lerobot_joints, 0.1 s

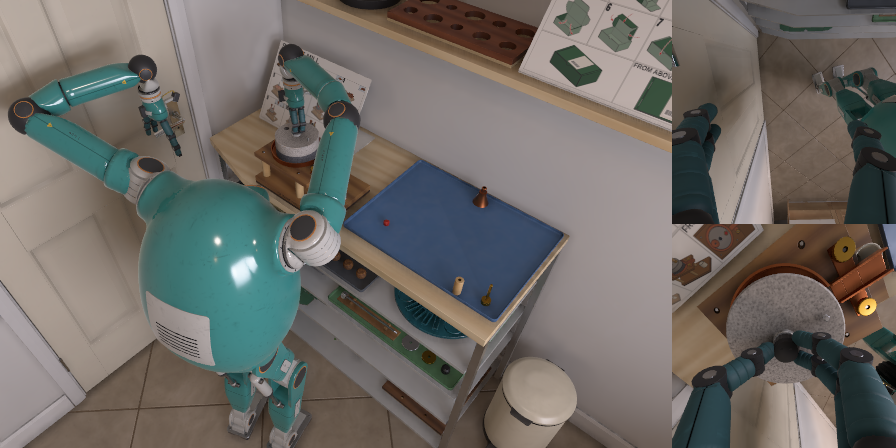R joints 120 19 -85 53 -67 93 16, 504 73 218, -1 0 -100, -73 -68 1, 16, tips 0 -17 144, 12 16 146, -12 16 146. L joints 80 121 -50 131 -57 94 -74, 251 378 239, 0 -1 -100, -35 -94 1, 126, tips 0 75 145, 12 -74 147, -12 -74 147. Torso joints 480. Base. Camera -657 -621 1198, 62 30 -73, 43 -90 0
{"right_j1.pos": 119.7, "right_j2.pos": 18.6, "right_j3.pos": -84.5, "right_j4.pos": 52.8, "right_j5.pos": -66.7, "right_j6.pos": 93.3, "right_j7.pos": 15.6, "right_grip.pos": 13, "right_thumb_x.pos": 0.0, "right_thumb_y.pos": -16.7, "right_thumb_z.pos": 144.4, "right_index_x.pos": 11.5, "right_index_y.pos": 16.0, "right_index_z.pos": 146.1, "right_middle_x.pos": -11.5, "right_middle_y.pos": 16.4, "right_middle_z.pos": 146.1, "left_j1.pos": 80.4, "left_j2.pos": 121.2, "left_j3.pos": -49.6, "left_j4.pos": 131.5, "left_j5.pos": -56.9, "left_j6.pos": 93.9, "left_j7.pos": -74.3, "left_grip.pos": 100, "left_thumb_x.pos": 0.0, "left_thumb_y.pos": 75.1, "left_thumb_z.pos": 145.4, "left_index_x.pos": 11.5, "left_index_y.pos": -74.1, "left_index_z.pos": 146.5, "left_middle_x.pos": -11.5, "left_middle_y.pos": -74.1, "left_middle_z.pos": 146.5, "t1.pos": 480.0, "forward.pos": 0.0, "left.pos": 0.0, "turn_left.pos": 0.0}

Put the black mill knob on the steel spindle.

{"right_j1.pos": 120.6, "right_j2.pos": 19.0, "right_j3.pos": -86.9, "right_j4.pos": 53.0, "right_j5.pos": -64.4, "right_j6.pos": 91.9, "right_j7.pos": 44.3, "right_grip.pos": 1, "right_thumb_x.pos": 0.0, "right_thumb_y.pos": 9.4, "right_thumb_z.pos": 130.9, "right_index_x.pos": 11.5, "right_index_y.pos": -5.5, "right_index_z.pos": 137.3, "right_middle_x.pos": -11.5, "right_middle_y.pos": -4.9, "right_middle_z.pos": 137.2, "left_j1.pos": 80.4, "left_j2.pos": 121.2, "left_j3.pos": -49.6, "left_j4.pos": 131.4, "left_j5.pos": -56.9, "left_j6.pos": 93.9, "left_j7.pos": -74.3, "left_grip.pos": 100, "left_thumb_x.pos": 0.0, "left_thumb_y.pos": 75.2, "left_thumb_z.pos": 145.4, "left_index_x.pos": 11.5, "left_index_y.pos": -74.1, "left_index_z.pos": 146.5, "left_middle_x.pos": -11.5, "left_middle_y.pos": -74.1, "left_middle_z.pos": 146.5, "t1.pos": 479.9, "forward.pos": 0.0, "left.pos": 0.0, "turn_left.pos": 0.0}
